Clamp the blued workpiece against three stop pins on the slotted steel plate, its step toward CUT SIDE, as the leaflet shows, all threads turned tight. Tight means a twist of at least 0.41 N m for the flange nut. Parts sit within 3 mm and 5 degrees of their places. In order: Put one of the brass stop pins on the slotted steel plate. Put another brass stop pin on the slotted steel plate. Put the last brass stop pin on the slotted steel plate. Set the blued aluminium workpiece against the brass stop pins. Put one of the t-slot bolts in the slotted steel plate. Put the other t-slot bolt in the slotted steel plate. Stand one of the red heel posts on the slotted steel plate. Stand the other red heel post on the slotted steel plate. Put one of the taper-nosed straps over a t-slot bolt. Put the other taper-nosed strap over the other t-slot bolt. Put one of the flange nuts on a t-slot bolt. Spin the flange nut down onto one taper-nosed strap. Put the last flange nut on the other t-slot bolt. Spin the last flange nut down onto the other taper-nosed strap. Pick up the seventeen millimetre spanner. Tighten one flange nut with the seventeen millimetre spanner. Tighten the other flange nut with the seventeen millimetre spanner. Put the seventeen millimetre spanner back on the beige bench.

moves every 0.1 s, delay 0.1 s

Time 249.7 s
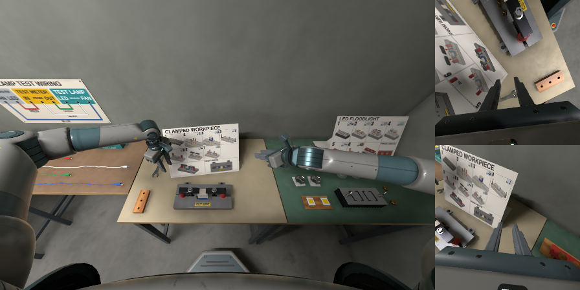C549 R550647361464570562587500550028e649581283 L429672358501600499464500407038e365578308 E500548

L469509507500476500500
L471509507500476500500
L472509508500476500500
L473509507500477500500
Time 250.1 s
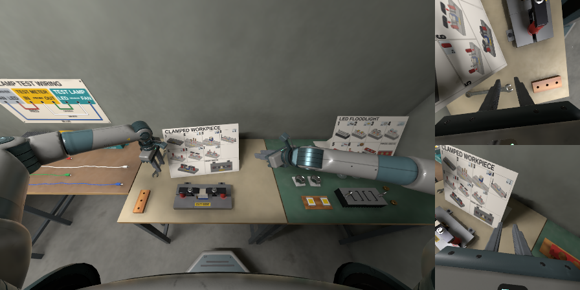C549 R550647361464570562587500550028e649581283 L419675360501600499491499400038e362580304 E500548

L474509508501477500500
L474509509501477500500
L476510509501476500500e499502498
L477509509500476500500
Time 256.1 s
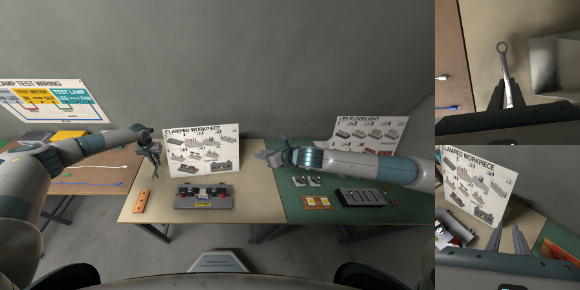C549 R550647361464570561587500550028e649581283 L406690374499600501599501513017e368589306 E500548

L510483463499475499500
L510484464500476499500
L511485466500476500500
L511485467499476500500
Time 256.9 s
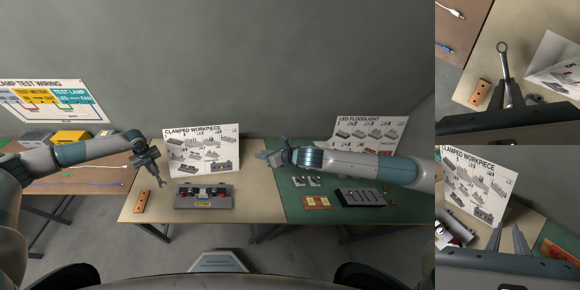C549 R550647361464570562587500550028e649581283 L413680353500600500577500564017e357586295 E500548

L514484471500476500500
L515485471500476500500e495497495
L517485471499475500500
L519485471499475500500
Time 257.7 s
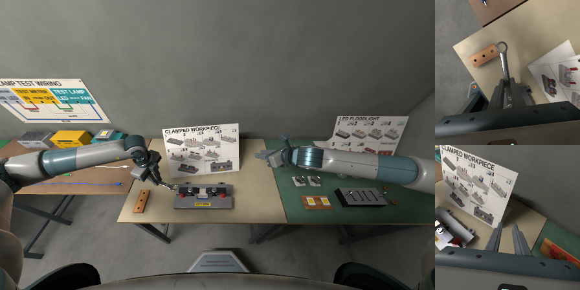C549 R550647361464570561587500550028e649581284 L425671335500600500531500595017e354586291 E500548

L526504483500483500500
L523509489500487500500
L516508494500492500500
hold
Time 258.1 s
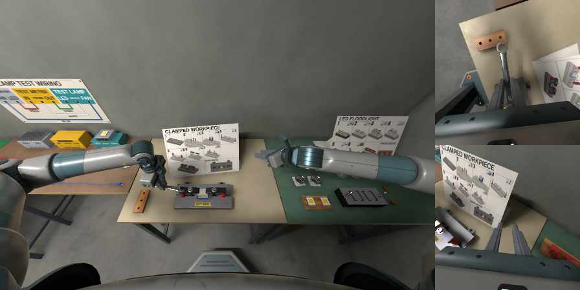C549 R550647361464570562587500550028e649581284 L433672330499600500512500599017e357590294 E500548

hold
hold
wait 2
L500500499
L501502499
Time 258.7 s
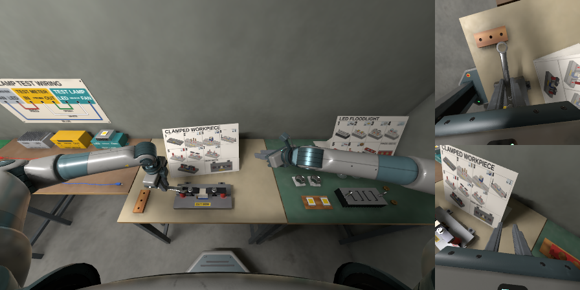C549 R550647361464570562587500550028e649581284 L434673329499600500510500599017e358592295 E500548

L501503499500500499500
L502504499
L502504499500499499500
L502504498
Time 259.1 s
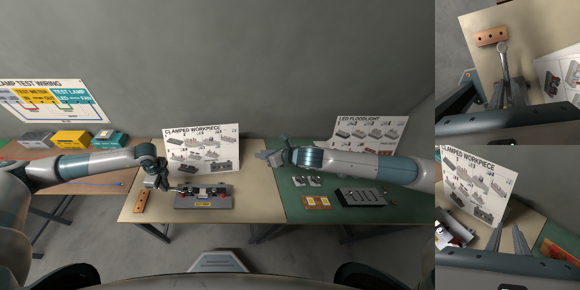C549 R550647361464570562587500550028e649581284 L435675329500600500510500599017e358593294 E500548

L502503498
L503501499
L504500499
L504499500
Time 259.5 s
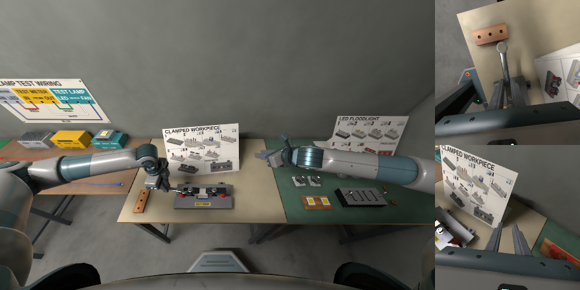C549 R550647361464570562587500550028e649581284 L436676329500600500509500600017e359594294 E500548

L504499500
L504499500e504498506
L504499500
L506499500
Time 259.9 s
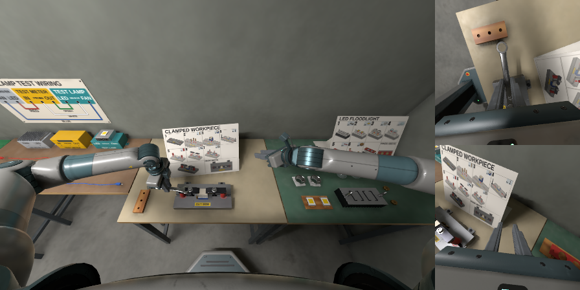C549 R550647361464570562587500550028e649581284 L437676329500600500510500600017e360594296 E500548

L506499500
L506498500
L506498501
L506499501
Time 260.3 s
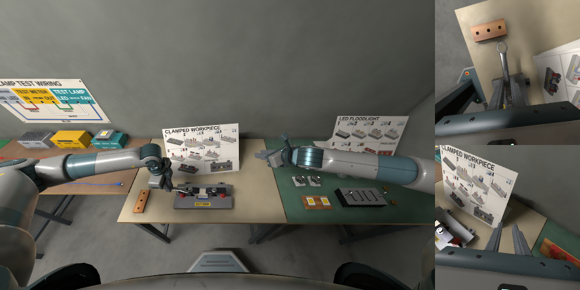C549 R550647361464570562587500550028e649581284 L439676330500600500510500600017e361594297 E500548

L505499500
L504499500
L503499500
hold
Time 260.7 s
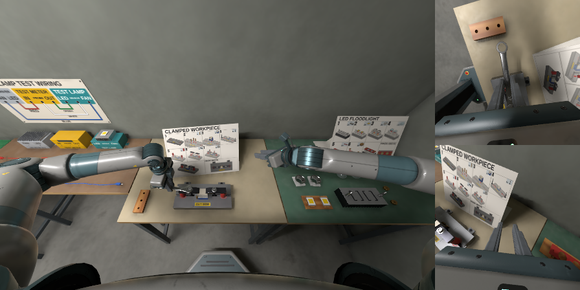C549 R550647361464570562587500550028e649581284 L441676330500600500510500600017e363595298 E500548

hold
hold
L500498502500503500500
L501498506500507500500
L502499510500512500500
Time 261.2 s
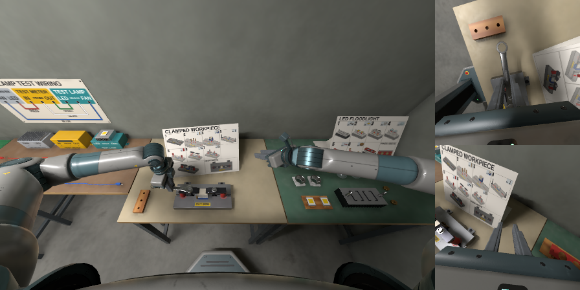C549 R550647361464570562587500550028e649581284 L441676330500600500511500599017e363595299 E500548

L502499512501516500500
L504499515501519499500
L505499517501521499500
L507499517501523499500
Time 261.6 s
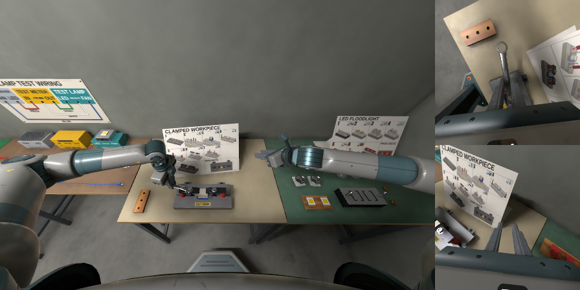C549 R550647361465570562587500550028e649581284 L442676334500600499526501596017e365594301 E500548

L508499517501523500500
L509499517501523500500e512494515
L510499515501522500500
L510499513501520500500
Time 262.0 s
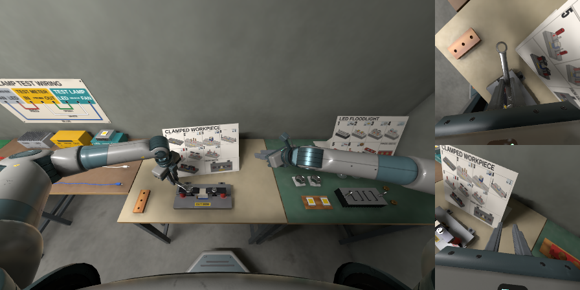C549 R550647361465570562587500550028e649581284 L444676339500600499550501587017e368593305 E500548

L509499511501517499500
L508499509501514499500
L507499507501511499500
hold
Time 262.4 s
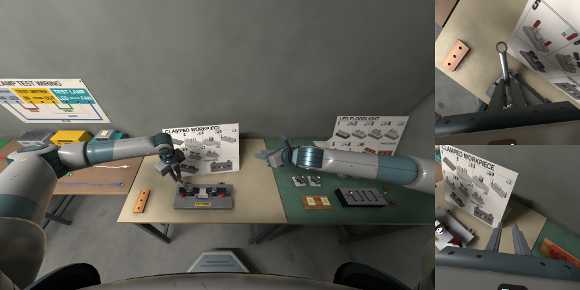C549 R550647361464570562587500550028e649581284 L446676343500600499566501575017e371591308 E500548

L503499502501504499500
L502499501
hold
hold
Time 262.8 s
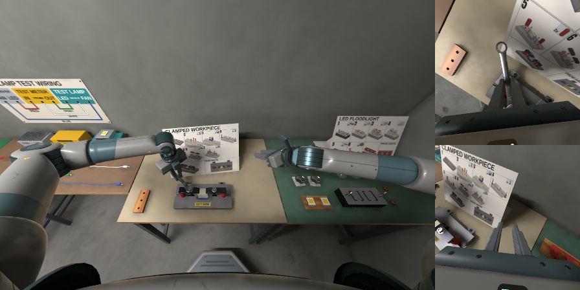C549 R550647361464570562587500550028e649581284 L447676344500600499571501571017e372591310 E500548

L501499499501499499500
L500499498501497499500
L499499497500496500500
L498499497500495500500
L497499498
L496499500
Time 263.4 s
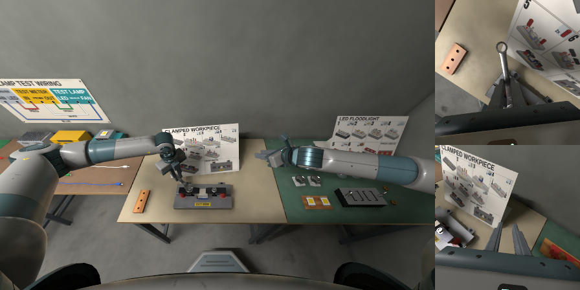C549 R550647361464570562587500550028e649581284 L447676344500600499569501572017e371591309 E500548

L493498502
L490498504
L488497505
L487495505
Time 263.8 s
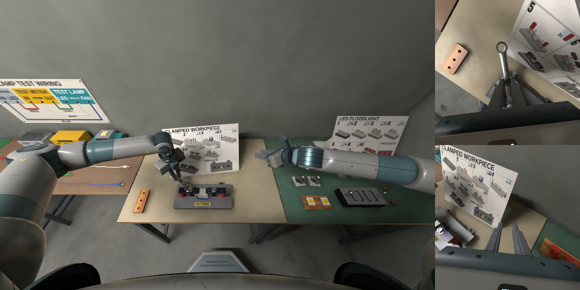C549 R550647361464570562587500550028e649581284 L445676344500600499568501573017e370591308 E500548

L488491505
L490488504
L494490502
hold
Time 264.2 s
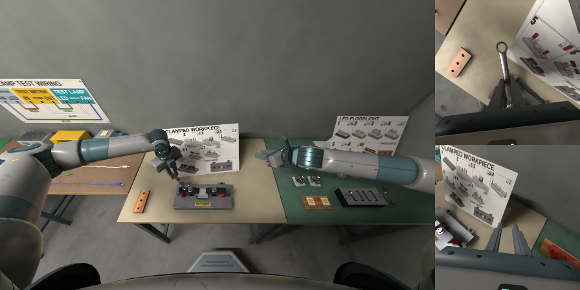C549 R550647361464570562587500550028e649581283 L441674346500600499567500574017e368589307 E500548

hold
hold
hold
L505492499500504500500
L512485499500509500500
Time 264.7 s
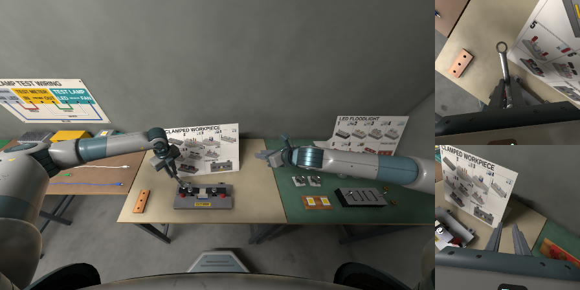C549 R550647361464570562587500550028e649581283 L440673347500600499567500574017e367588306 E500548

L521482500500514500500
L528483500500517500500e519492520
L534487501500520500500e523494522
L537489501500523500500e526495523
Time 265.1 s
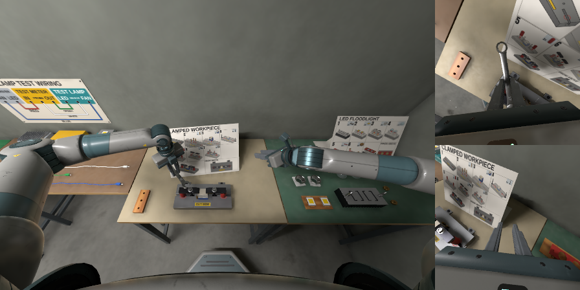C549 R550647361465570562587500550028e649581284 L446668347500600499576500565017e371587310 E500548

L538493501500524500500e530498523
L538494501501524499500
L538496501501524499500
L537497502501524499500
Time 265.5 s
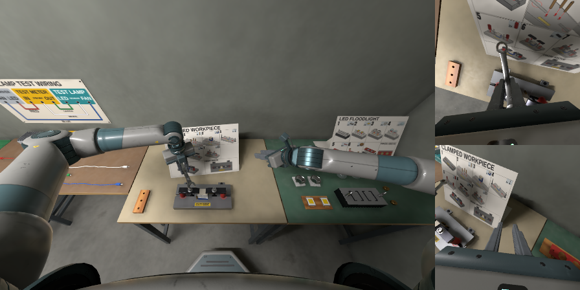C549 R550648361464570562587500550028e649581283 L458666348500600499590501543017e380586318 E500548

L537498502500525500500
L537498503500525500500
L537499504500524500500
L538499504501524500500
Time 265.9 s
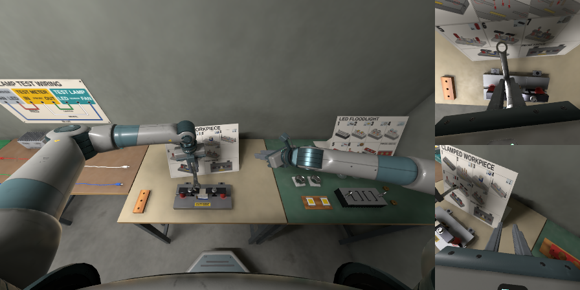C549 R550648361464570562587500550028e649581283 L471665349500600500599500516017e390586324 E500548

L538500505501524499500
L539500505501524499500
L540501506500524499500
L542502507500524500500e544497515
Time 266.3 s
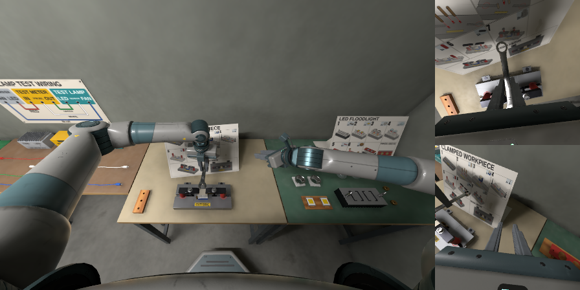C549 R550648361464570562587500550028e648581283 L483666350500600500599500488017e402586329 E500548

L544503508500524500500
L545505508501524500500
L543508507501522499500
L538511504501520499500
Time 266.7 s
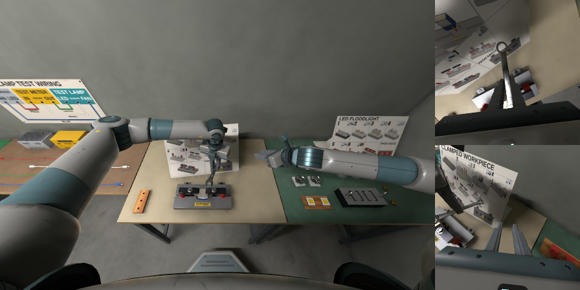C549 R550648361464570562587500550028e648581283 L498667353500600500592500461017e416585333 E500548

L529514500501517499500
L520515496501513500500
L510511496500508500500
L504505497500504500500
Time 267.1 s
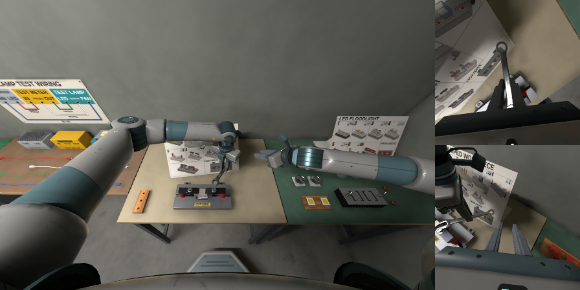C549 R550648361464570562587500550028e648581283 L509672354500600500582500443017e427588334 E500548

hold
hold
hold
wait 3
L498499498
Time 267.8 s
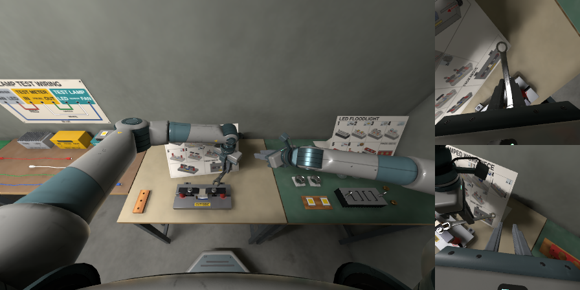C549 R550648361464570562587500550028e648581283 L510673353500600500580500440017e429588334 E500548

hold
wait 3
L499500498
L499502498
L498503497
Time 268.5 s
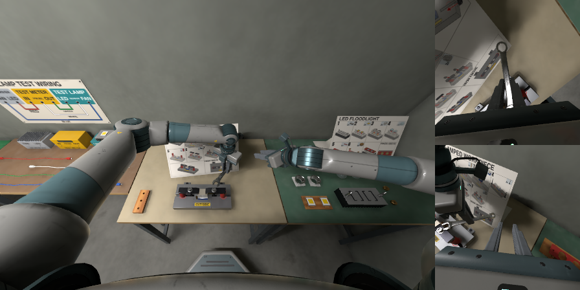C549 R550648361464570562587500550028e648581283 L510674353500600500580500440017e428588334 E500548

L498504496
L498504496
L498504496
L498502496
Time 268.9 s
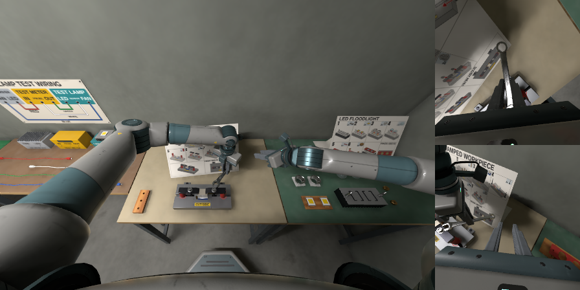C549 R550648361464570562587500550028e648581283 L510675353500600500580500440017e428589334 E500548

L498500496
L498499496
L498499496
L498499496
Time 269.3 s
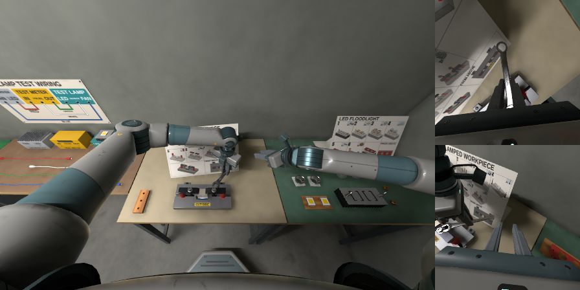C549 R550648361464570562587500550028e648581283 L509676352500600500580500440017e428590334 E500548

L497498496
L497498495
L497498495
L497499493
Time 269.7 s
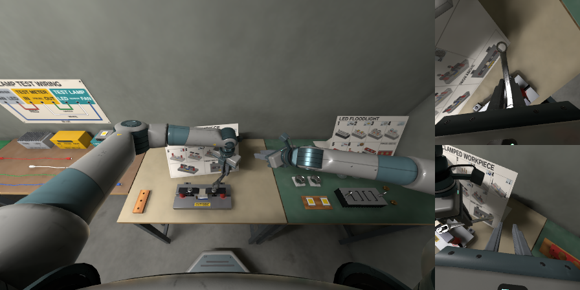C549 R550648361464570562587500550028e648581283 L509676351500600501580500440017e427590333 E500548

L496499492
L498499498
hold
hold
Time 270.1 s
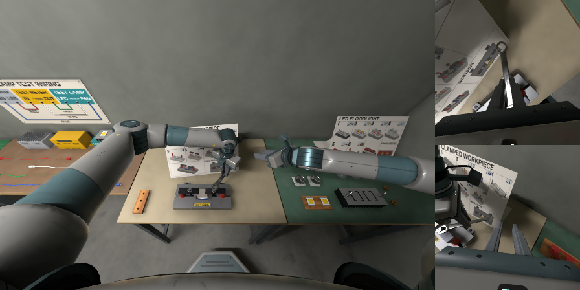C549 R550648361464570562587500550028e648581283 L508676349500600500580500440017e426590333 E500548

hold
hold
hold
hold
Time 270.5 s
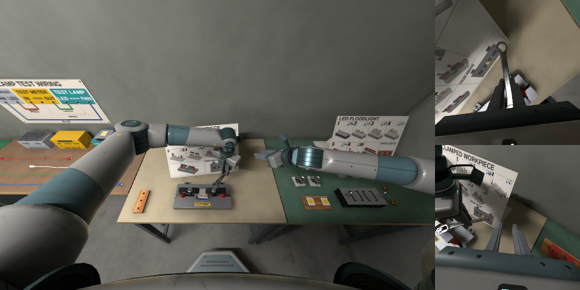C549 R550648361464570561587500550028e648581283 L509676351500600500580500440017e427590334 E500548

L499499497
L499499496500501500500
L498499495
L497499494
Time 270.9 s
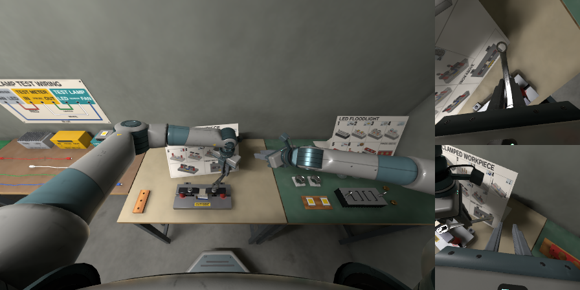C549 R550647361464570562587500550028e648581283 L509676350500600500580500440017e427590334 E500548

L497499494
L497499493
L497499493
L497499493
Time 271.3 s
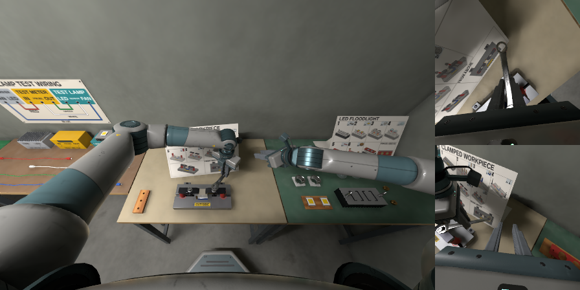C549 R550648361464570562587500550028e648581283 L508676349500600500580500439017e426590333 E500548

L497499494
hold
L498498497
hold
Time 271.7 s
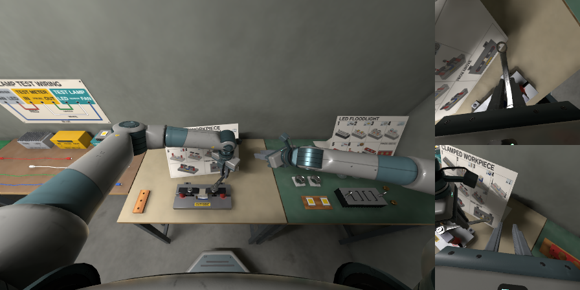C549 R550648361464570562587500550028e648581283 L508676347500600500580500439017e425591333 E500548

hold
hold
L501499497500504500500
L504499495500508500500
L507499492500513500500
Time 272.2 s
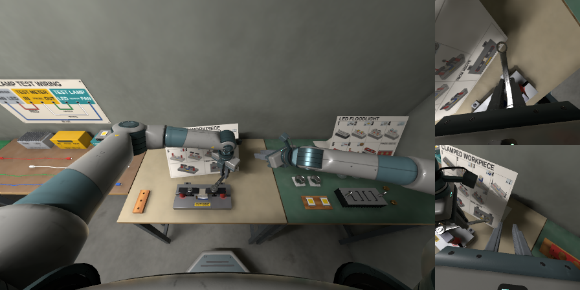C549 R550648361464570562587500550028e648581283 L508676347500600500578500438017e425591333 E500548

L509498490500516500500
L511498487499520499500
L511498485499523499500
L511498483499524499500
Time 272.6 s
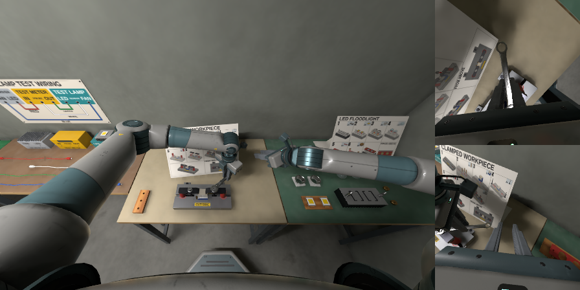C549 R550648361464570562587500550028e648581283 L511676344500600500566500425017e428590334 E500548

L510498482499524499500
L509498482499524500500
L507498482499523500500
L505498484499520500500
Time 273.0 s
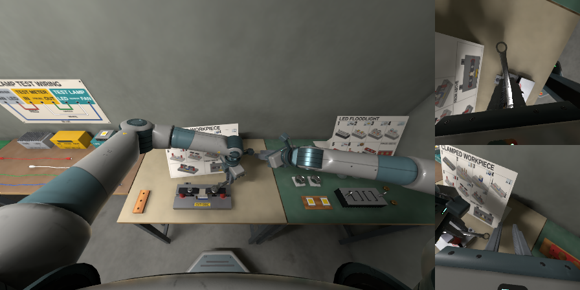C549 R550648361464570562587500550028e648581283 L515676339500600500544500410017e431589334 E500548

L504498485499517500500
L502498487499515500500
L501498489499512500500
L500498492499508500500
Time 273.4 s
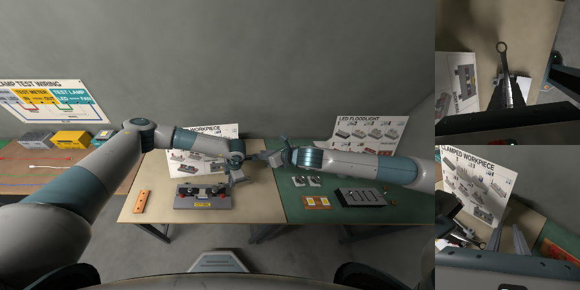C549 R550648361464570561587500550028e648581283 L516676335500600500527500404017e433589334 E500548

hold
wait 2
L498498499499500500500
L498498500499498500500
L497498501499496500500
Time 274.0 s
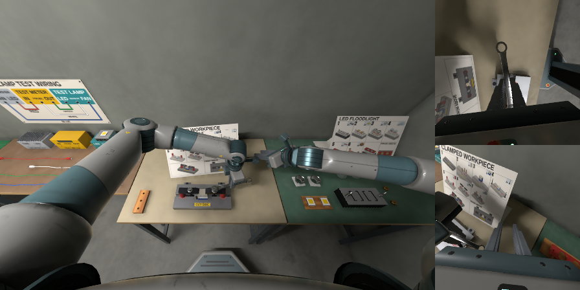C549 R550648361464570562587500550028e648581283 L517676334500600500523500403017e434588334 E500548

L497498502499495500500
L499499503
L502499503
L505498504
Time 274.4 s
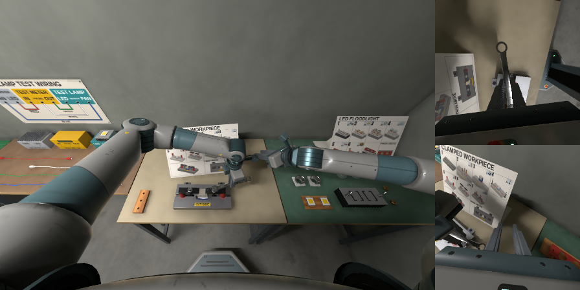C549 R550648361464570562587500550028e648581283 L516676335500600499527499404017e433589335 E500548

L507498504501500500500
L509496506
L511495506
L510490506
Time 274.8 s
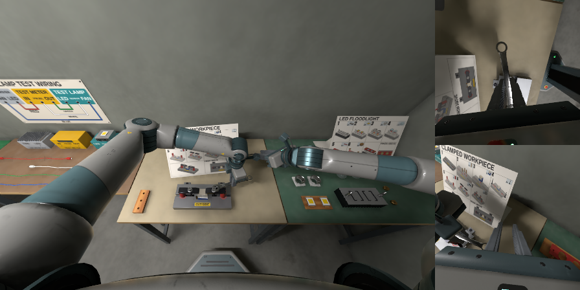C549 R550648361464570562587500550028e648581283 L518676336500600499527499404017e436589335 E500548

L508488504
L505489503
hold
hold
